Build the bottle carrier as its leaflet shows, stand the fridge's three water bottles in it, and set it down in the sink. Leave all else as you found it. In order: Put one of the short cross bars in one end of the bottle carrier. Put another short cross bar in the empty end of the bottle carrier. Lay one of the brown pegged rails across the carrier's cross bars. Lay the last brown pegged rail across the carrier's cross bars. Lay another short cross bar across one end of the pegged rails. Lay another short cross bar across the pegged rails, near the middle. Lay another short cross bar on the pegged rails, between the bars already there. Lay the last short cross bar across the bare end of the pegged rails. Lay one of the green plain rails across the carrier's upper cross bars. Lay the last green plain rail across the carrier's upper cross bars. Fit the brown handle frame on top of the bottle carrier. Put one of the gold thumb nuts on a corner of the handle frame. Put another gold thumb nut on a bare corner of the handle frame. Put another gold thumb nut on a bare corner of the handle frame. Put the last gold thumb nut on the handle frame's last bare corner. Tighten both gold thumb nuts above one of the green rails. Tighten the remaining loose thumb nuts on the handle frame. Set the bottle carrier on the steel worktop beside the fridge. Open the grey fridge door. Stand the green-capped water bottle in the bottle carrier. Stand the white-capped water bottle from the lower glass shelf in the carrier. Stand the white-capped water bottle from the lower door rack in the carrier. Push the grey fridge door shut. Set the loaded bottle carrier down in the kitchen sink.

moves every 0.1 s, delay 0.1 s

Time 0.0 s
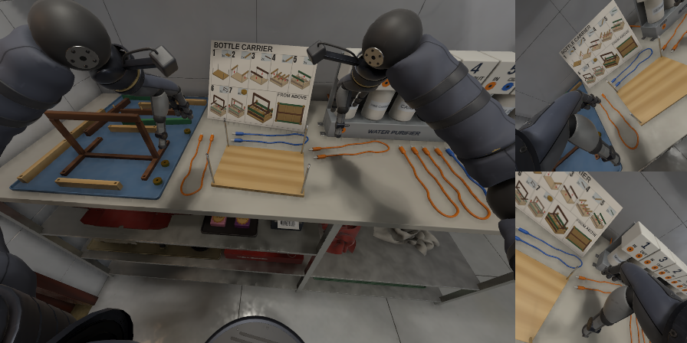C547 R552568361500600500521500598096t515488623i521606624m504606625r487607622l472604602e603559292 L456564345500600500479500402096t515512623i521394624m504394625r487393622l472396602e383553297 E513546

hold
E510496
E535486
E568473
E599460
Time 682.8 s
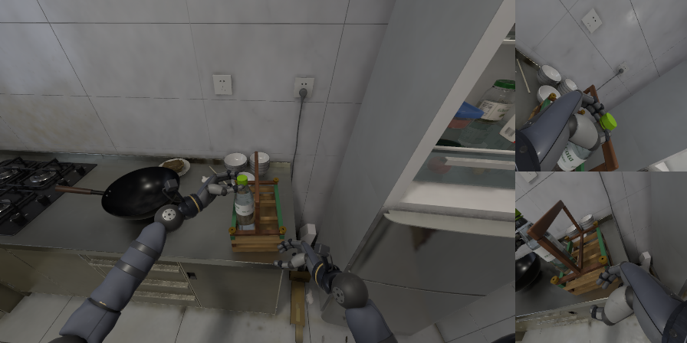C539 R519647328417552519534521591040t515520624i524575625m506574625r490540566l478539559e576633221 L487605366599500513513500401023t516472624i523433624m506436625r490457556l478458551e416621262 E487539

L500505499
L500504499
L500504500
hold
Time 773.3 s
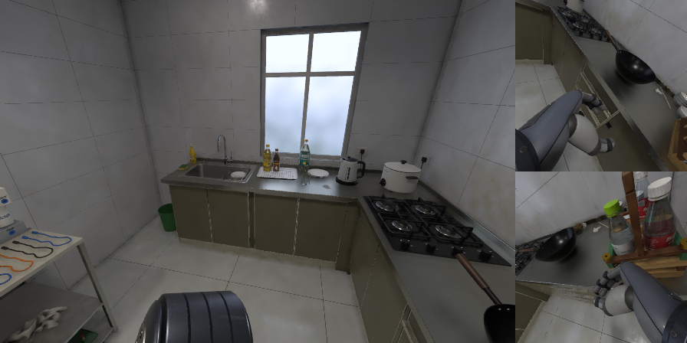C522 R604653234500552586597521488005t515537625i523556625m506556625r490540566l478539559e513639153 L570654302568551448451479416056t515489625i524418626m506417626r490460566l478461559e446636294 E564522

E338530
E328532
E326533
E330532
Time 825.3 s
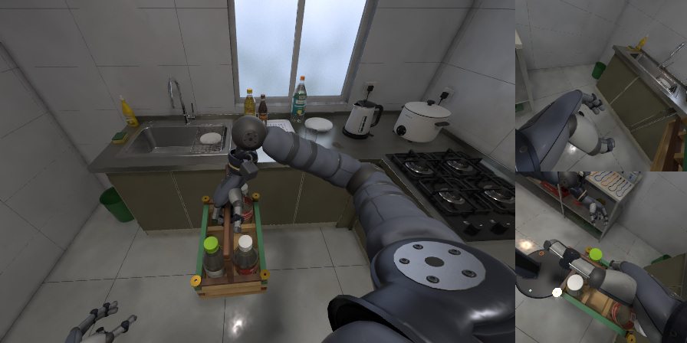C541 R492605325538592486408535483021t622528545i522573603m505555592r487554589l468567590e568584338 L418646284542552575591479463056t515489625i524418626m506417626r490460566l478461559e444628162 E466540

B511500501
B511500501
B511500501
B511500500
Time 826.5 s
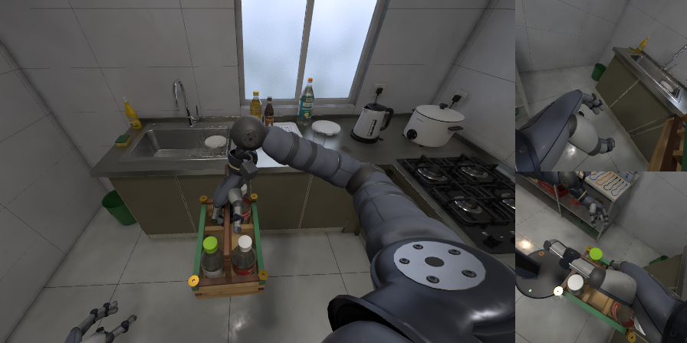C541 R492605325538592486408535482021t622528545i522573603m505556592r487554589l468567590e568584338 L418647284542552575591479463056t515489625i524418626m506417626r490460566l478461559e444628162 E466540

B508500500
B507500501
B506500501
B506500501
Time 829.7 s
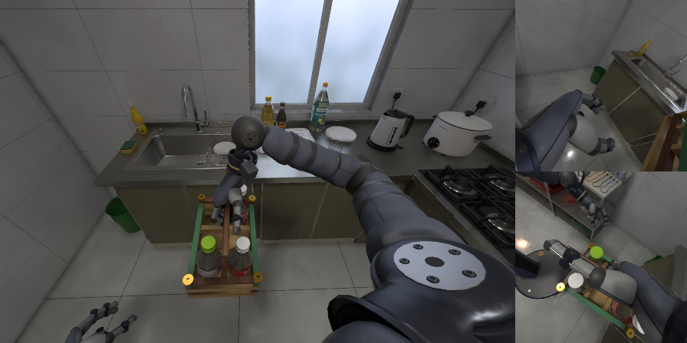C541 R492605325538592486408535483021t622528545i522573603m505556592r487554589l468568591e568584338 L418647284542552575591479463056t515489625i524418626m506417626r490460566l478461559e444628162 E466540

B508500500
B509500501
B509500501
B509500501
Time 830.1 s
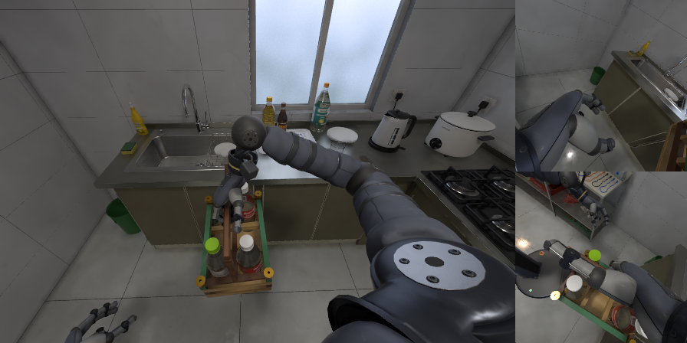C541 R492605325538591486408535483021t622528545i522572603m505555592r487554588l468566589e568584338 L418646284542552575591479463056t515489625i524418626m506417626r490460566l478461559e444628162 E466540

B510500501
B510500501
B510500501
B510500501
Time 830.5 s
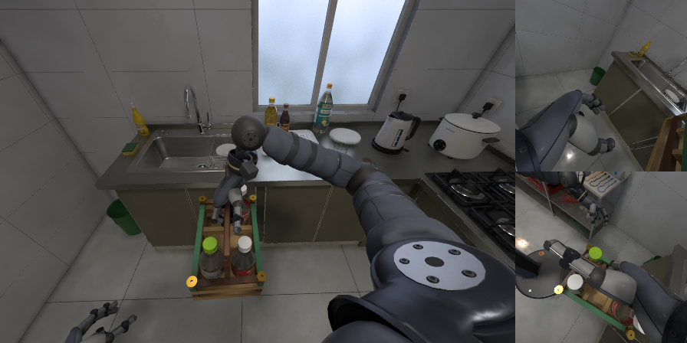C541 R492605325538592486408535483021t622528545i522573603m505555592r487554589l468567591e568584338 L418646284542552575591479463056t515489625i524418626m506417626r490460566l478461559e444628162 E466540

B511500500
B511500500
B511500501
B511500501
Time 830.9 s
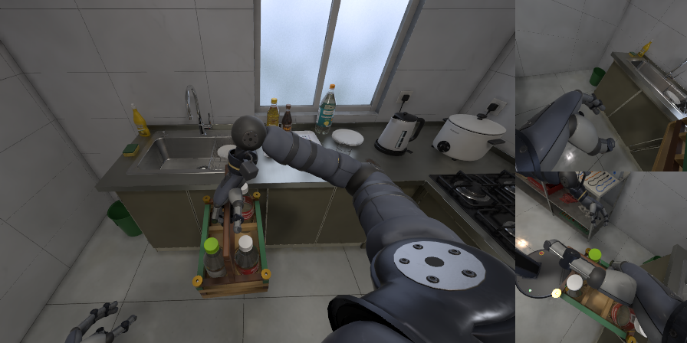C541 R492605325538591486408535483021t622528545i522573603m505556592r487554589l468566590e568584338 L418646284542552575591479463056t515489625i524418626m506417626r490460566l478461559e444628162 E466540

B512500501
B512500501
B511500501
B511500501
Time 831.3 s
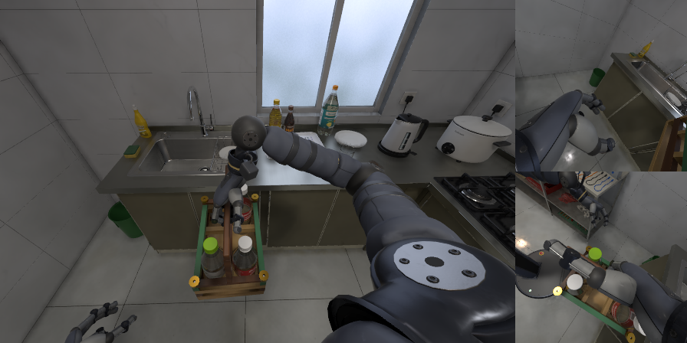C541 R492605325538592486408535483021t622528545i522573603m505555592r487554589l468567590e568584338 L418646284542552575591479463056t515489625i524418626m506417626r490460566l478461559e444628162 E466540

B511500501
B511500501
B511500500
B511500500
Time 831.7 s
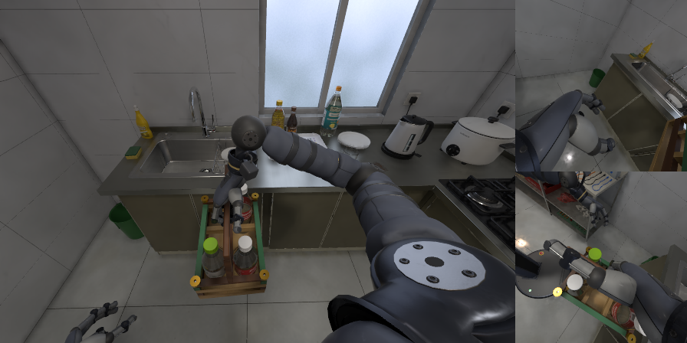C541 R492605325538592486408535483021t622528545i522573603m505556592r487554589l468567590e568584338 L418646284542552575591479463056t515489625i524418626m506417626r490460566l478461559e444628162 E466540

B510500501
B510500501
B510500501
B510500501
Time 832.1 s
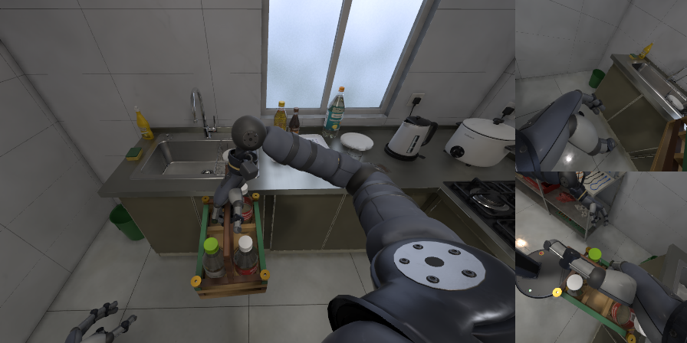C541 R492605325538591486408535483021t622528545i522573603m505555592r487554589l468567590e568584338 L418647284542552575591479463056t515489625i524418626m506417626r490460566l478461559e444628162 E466540

B509500501
B508500500
B508500500
B508500500
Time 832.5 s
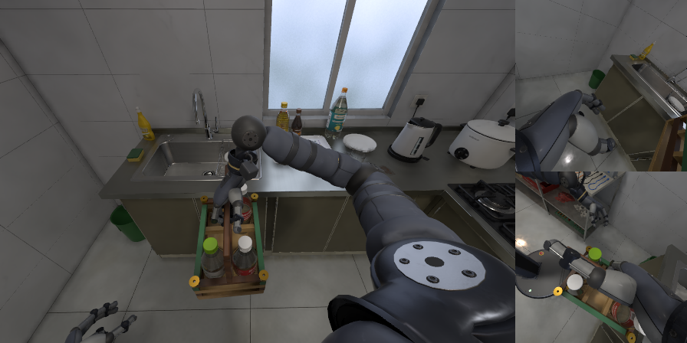C541 R492605325538592486408535482021t622528545i522573603m505556592r487554589l468567590e568584338 L418647284542552575591479463056t515489625i524418626m506417626r490460566l478461559e444628162 E466540

B508500501
B507500501
B506500501
B505500500
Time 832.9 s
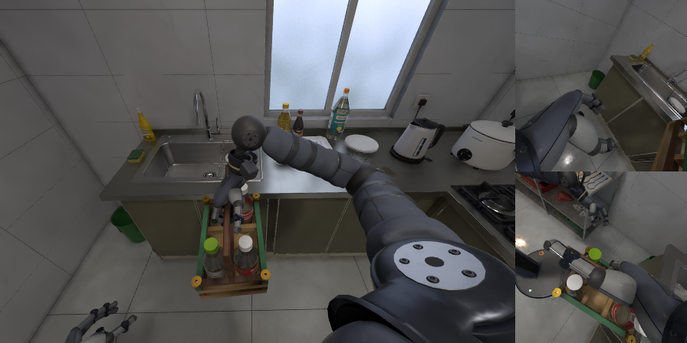C541 R492605325538591486408535483021t622528545i522573603m505555592r487554589l468567590e568584338 L418647284542552575591479463056t515489625i524418626m506417626r490460566l478461559e444628162 E466540

B505500500
B505500500
B504500500
B503500500
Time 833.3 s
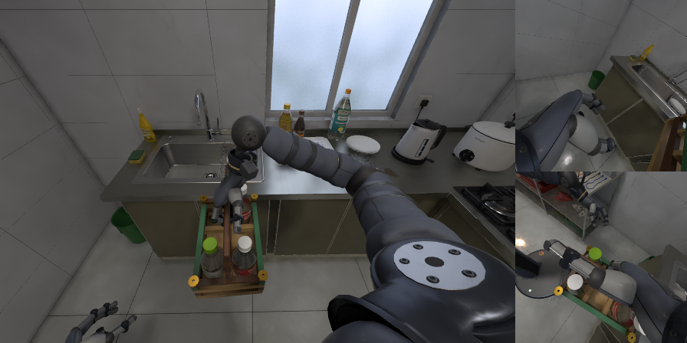C541 R492605325538592486408535483021t622528545i522573603m505556592r487554589l468567590e568584338 L418646284542552575591479463056t515489625i524418626m506417626r490460566l478461559e444628162 E466540

B503500500
hold
hold
hold
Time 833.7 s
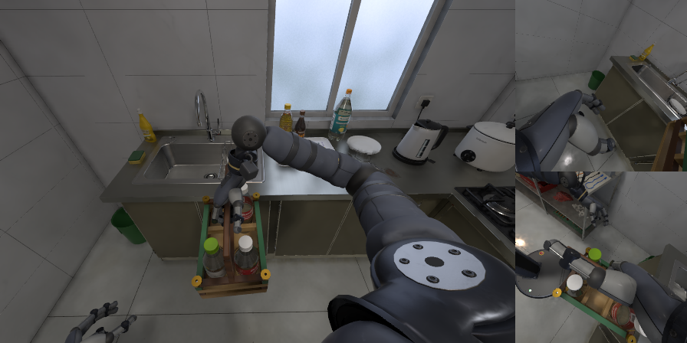C541 R492605325538591486408535483021t622528545i522573603m505555592r487554589l468567590e568584338 L418646284542552575591479463056t515489625i524418626m506417626r490460566l478461559e444628162 E466540

B505500501
B517500501
B530500502
B536500503
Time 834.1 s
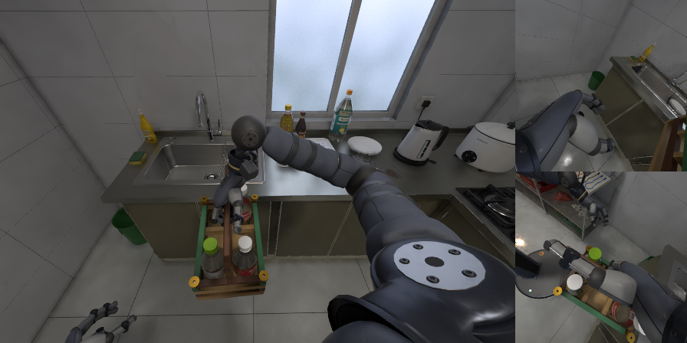C541 R492605326538592487408535483021t622528545i522573603m505555592r487554589l468567590e567584340 L418646285542551575591480463056t515489625i524418626m506417626r490460566l478461559e443628164 E466540

B531500503
B516500502
hold
B500500500
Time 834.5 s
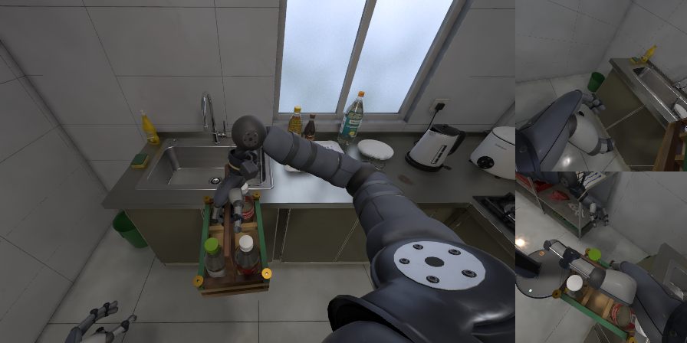C541 R493606324538591485408536482021t622528545i522573604m505556592r487554588l468566590e570584335 L419647283542552574591478463056t515489625i524418626m506417626r490460566l478461559e446628159 E466540

hold
B501500499
B503500499
B504500500
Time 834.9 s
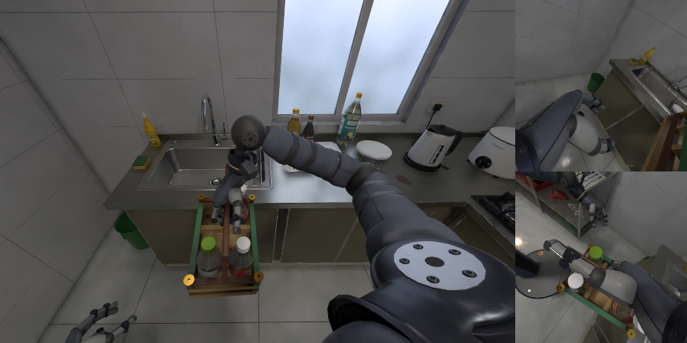C541 R492605326537592487408535483021t622528545i522573603m505556592r487554589l468567591e567584340 L418646285542551575591480463056t515489625i524418626m506417626r490460566l478461559e443628164 E466540

B505500500
B505500500
B505500501
B505500501
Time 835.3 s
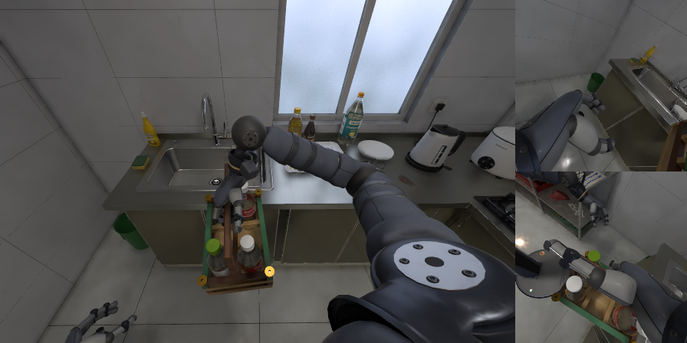C541 R492605325538591486408535483021t622528545i522573604m505556592r487554588l468566589e568584338 L418646284542552575591479463056t515489625i524418626m506417626r490460566l478461559e443628162 E466540

B506500501
B507500500
B508500500
B508500500
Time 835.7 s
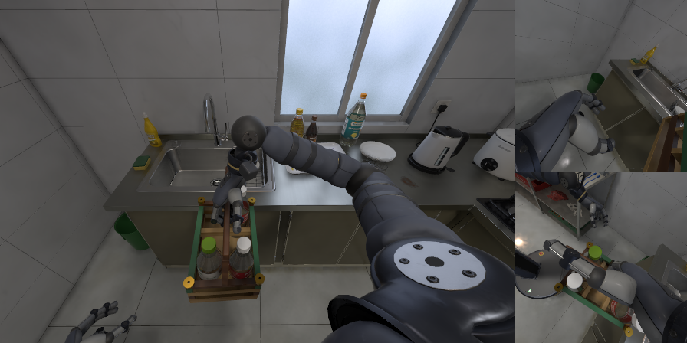C541 R492605325538592486408535482021t622528545i522573603m505555592r487555589l468568591e568584338 L418647284542552575591479463056t515489625i524418626m506417626r490460566l478461559e444628162 E466540

B508500501
B509500501
B510500501
B510500501
